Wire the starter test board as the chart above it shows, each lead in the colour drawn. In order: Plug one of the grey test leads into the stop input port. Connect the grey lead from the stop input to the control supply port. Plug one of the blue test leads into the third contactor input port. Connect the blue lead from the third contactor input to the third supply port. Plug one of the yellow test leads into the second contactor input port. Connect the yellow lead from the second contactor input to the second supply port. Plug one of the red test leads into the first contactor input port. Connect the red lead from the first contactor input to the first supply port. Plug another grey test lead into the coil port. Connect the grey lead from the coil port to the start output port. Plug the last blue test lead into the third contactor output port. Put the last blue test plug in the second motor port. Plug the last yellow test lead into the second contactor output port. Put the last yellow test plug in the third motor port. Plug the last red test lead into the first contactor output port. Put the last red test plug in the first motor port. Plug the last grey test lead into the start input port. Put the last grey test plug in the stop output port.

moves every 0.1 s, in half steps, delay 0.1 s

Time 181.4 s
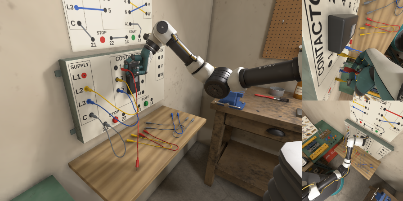C525 R469547423411524461518597518001t517535606i519556608m507545563r490543556l478542551e566554400

R479496516498502497500
R473494518496502498500
R478494515
R487494510
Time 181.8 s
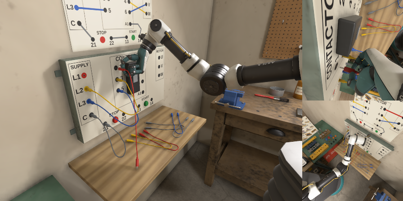C525 R465547426412525461520597516001t517535606i519556608m507545563r490543556l478542551e560551397

R494496506
R498496501502500499500
hold
hold
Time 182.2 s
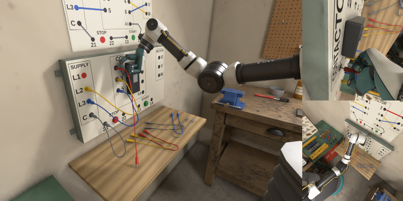C525 R464547428412526461520596517001t517535606i519556608m507545563r490543556l478542551e558548396

hold
hold
hold
hold
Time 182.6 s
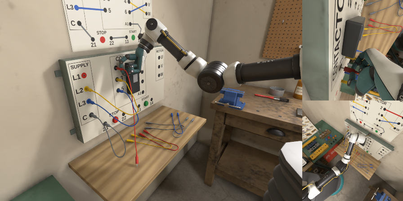C525 R463547428412526461521596517001t517535606i519556608m507545563r490543556l478542551e557547396

R498496501
R496496505
R492496507
R491496508
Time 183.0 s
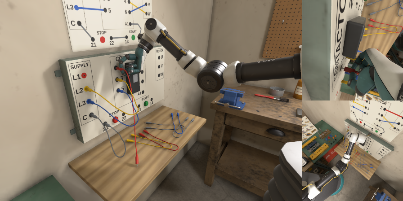C525 R463547428412526461521596517001t516535606i519556608m507545563r490543556l478542551e557547396

hold
hold
hold
hold
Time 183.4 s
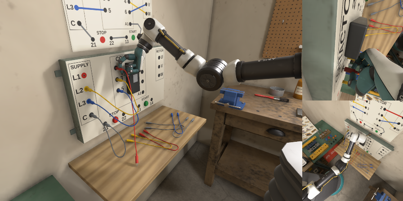C525 R462547429412526461521596517000t515535606i519556608m507545563r490543556l478542551e556545395

hold
hold
R500494500t502508496i502492495
Rt500499500i500499500
R501494497t500498500i500502500
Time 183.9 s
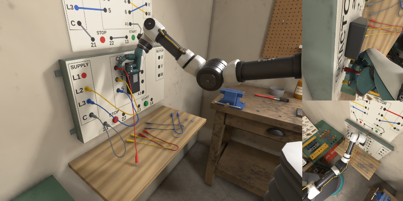C525 R462547429412526461521596517001t516535606i519557608m507545563r490543556l478542551e556545395

R503496494t500495501i499504500
R509496483
R512498477t500498500
R511496482t501501500i500502500m500499504r500499502l500499503
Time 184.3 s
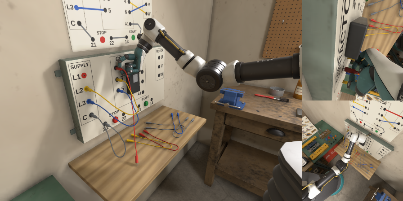C525 R462547429412526461521596517007t515531607i518560608m507545563r490543556l478542551e556546396

R507496492m500499506r500498506
Rt502501500m500500506r500499505l501498506
Rt501505500i500494500m500500508r500499507l501498507
hold
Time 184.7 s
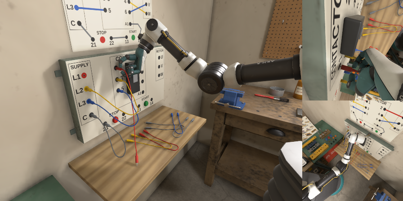C525 R463547427412526461521596517007t517531607i518562608m507544568r490541561l478540555e558548396

Ri501494499
Rt500499499i500499499
Rt501501498i501496497m500500499l500500499
R502496496t501505496i501493496m500500497r500500497l501500497
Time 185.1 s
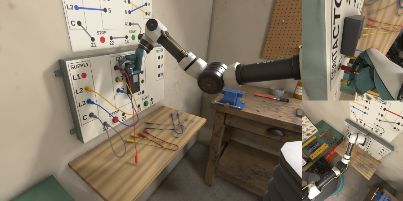C525 R463547427412526461521596517001t517535607i518557608m507544574r490540566l479539560e558548396

Rt501508496i502491495
R497496499i502491496m500500497r500500497l501500497
R493496504t501506498i501494497m500500497r500500497l501500497
R490494506t501504498i500495498m500500497
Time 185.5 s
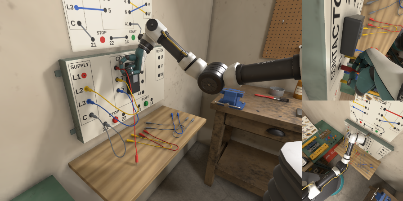C525 R463548427412526461521596517000t517537605i520554606m507544571r490540563l479539557e557548396

R487496510t501505498i500493497m500500497r500500497l500500498
R484496512t502507497m500500497r500501497l500500498
R482498513t502508497i502491496m500500497l500501498
R484498509t502509496i502490495m500500497r500501498l500501498
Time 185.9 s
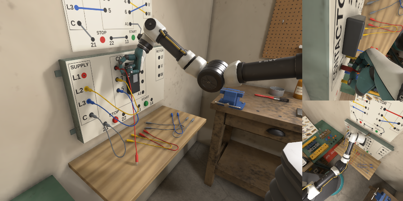C525 R462547428412526461521596517000t517537605i519554607m507544567r490540559l479539554e555546395

Rt502510495i502488494r500501498
Rm500501498l500501499
Rr499501499
Rt505509497r499501499l500501499
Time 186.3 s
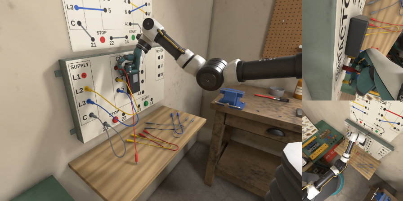C525 R461547428412526461521596516000t514538603i520556608m507544564r490542557l479540552e554545394

R495496503t505508498i501489493m500500501r500501500l500501500
R498496501t504501500i500496496m500499505r500499504l501499502
R500496500t504494502i498504498m500499509r500498508l501498506
R502496499500500500500t503492503i497508499m499501507r500499506l501498507
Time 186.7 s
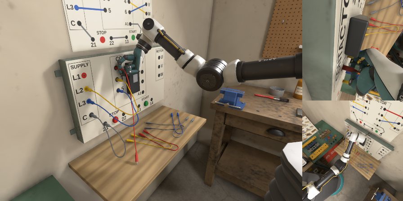C525 R461547428412526461521596516000t515538604i522556609m507544565r490542557l478541552e555545394

R511494499t503491504i498509500m499500506
R523492501m500500504r500500502l500500503
R539486501t500499500i499502500m500499503r500500502
R557484495i500499500
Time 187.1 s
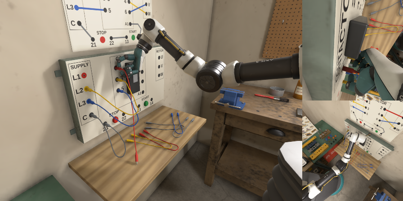C525 R462547429412526461521596516012t518528607i518565608m506544574r490541564l479539559e557547396

R565490489504496502500t500500499i499500500r500499501
R561500491510488501500
R551510492517480502500
R541520495522474502500
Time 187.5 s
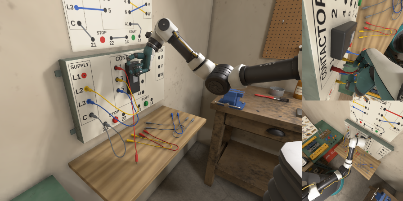C525 R474546428412526460520596520011t518528606i517566608m506543575r490540566l479539560e569552403

R534526495524470502500
R531526494526468501500
R530526488526468501500
R530526483525470500500
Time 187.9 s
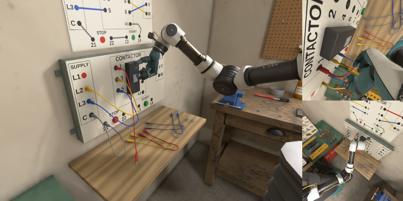C525 R481552427421533448513591538012t518528606i517566608m506543575r490540566l479539560e578555408

R530528483527470499500
R527530482527470499500
R526532481527468499500
R526532476524468498500
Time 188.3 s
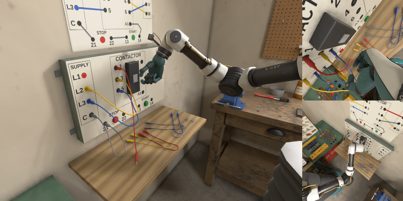C525 R487559424433544440503583556012t518528606i517566608m506543575r490540566l479539560e585557410

R525532475524470498500
R524532473524470498500
R524534473526468497500
R524534470525468495500
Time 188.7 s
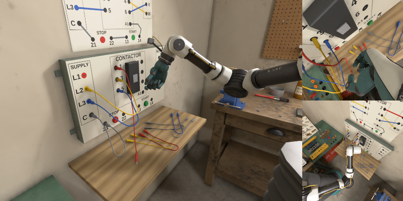C525 R492566419447555435491572569012t518528606i517566608m506543575r490540566l479539560e590560410

R523534468523468496500
R523536468524468498500
R523536468524468498500
R523534468522468499500
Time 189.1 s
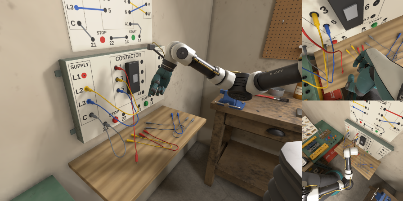C525 R498574413463567436476560576012t518528606i517566608m506543575r490540566l479539560e594563409

R524534466522468499500
R524534466522468499500
R523534464522466499500
R521534465522466499500
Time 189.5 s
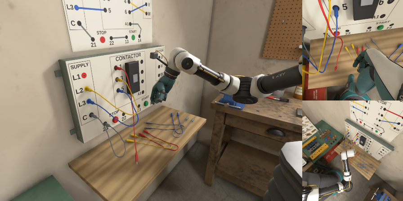C525 R503582408478577441459548578012t518528606i517566608m506543575r490540566l479539560e599567408

R521532465522468499500
R521532465523468501500
R521530465523468501500
R520530466523466503500
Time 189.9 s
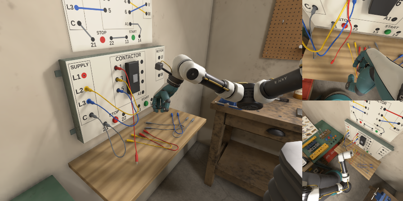C525 R508590401491586450442536573012t518528606i517566608m506543575r490540566l479539560e602573404

R520528466523466503500
R519528469523468503500
R517526470524468502500
R514526472525468504500
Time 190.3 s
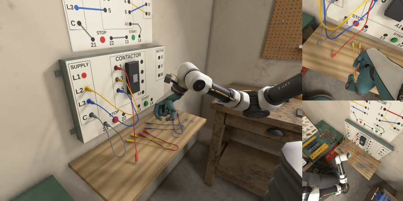C525 R512596396499593463426524562012t518528606i517566608m506543575r490540566l479539560e605580398

R510524473524470505500
R507526475524470505500
R504526479525468504500
R499528482525468504500
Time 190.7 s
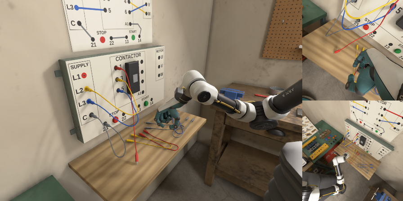C525 R515602392502598480413512548012t518528606i517566608m506543575r490540566l479539560e608587389

R496528484524468502500
R489530485524470502500
R483532487524468502500
R478534489524468502500
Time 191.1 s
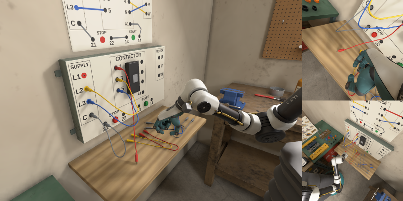C525 R514608389503600497404503529012t518528606i517566608m506543575r490540566l479539560e608594378

R472536491523468501500
R467538491523468501500
R462540489521466500500
R456538488519466501500
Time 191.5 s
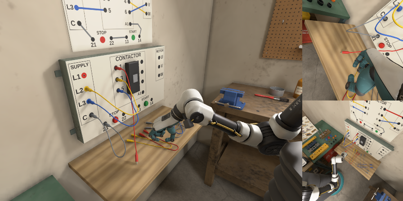C525 R508616388501599514400500507012t518528606i517566608m506543575r490540566l479539560e604598368

R449536487516472500500
R439534486512482500500
R430532487505490502500
R426528487
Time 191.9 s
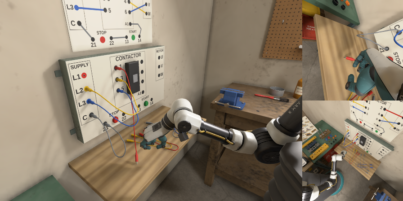C525 R498624387498597524401501488012t518528606i517566608m506543575r490540566l479539560e596599360

R443518489501498502500
R470506492
hold
hold
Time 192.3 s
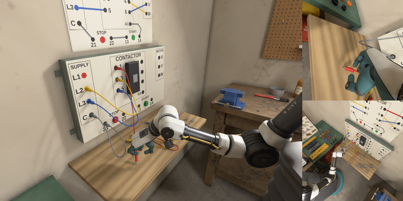C525 R486629385497597525401500485012t518528606i517566608m506543575r490540566l479539560e586597355

hold
hold
hold
R500498500
R501498502
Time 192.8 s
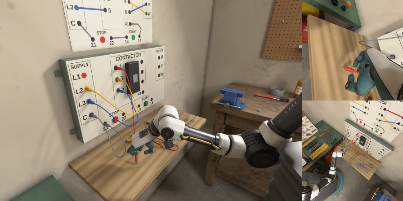C525 R487629385496597525401500485012t518528606i517566608m506543575r490540566l479539560e586597355

hold
hold
hold
R491512505500506500500
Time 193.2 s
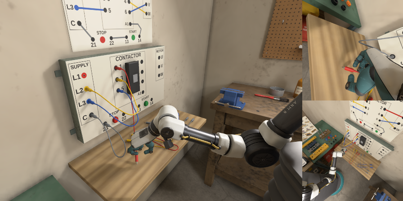C525 R487629386496597525401500485012t518528606i517566608m506543575r490540566l479539560e586597356

R482526513500512500500
R477532516500514500500
R478528515502512499500
R485522513502508499500
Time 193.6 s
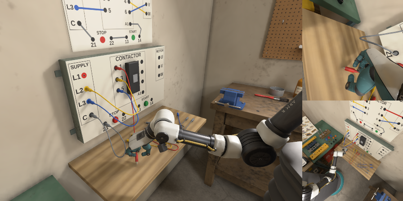C525 R483634388498597525400500493012t518528606i517566608m506543575r490540566l479539560e583596355

R492514514
R499510514501502502500
R500506512
R501502506
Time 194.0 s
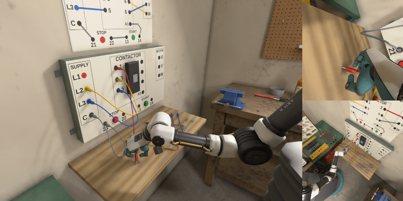C525 R481638391499597526400500496012t518528606i517566608m506543575r490540566l479539560e581595356

R501498502
hold
Rt500505500i501495500
hold
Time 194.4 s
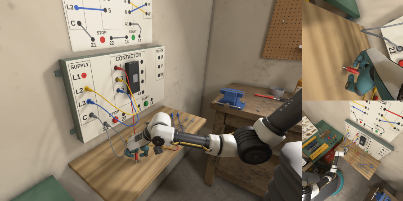C525 R481638392499597526400500496011t518528606i517566608m506543575r490540566l479539560e581595357

Ri501495500
Ri500495500
Rt500501500i500495500
Rt500502500i500495500
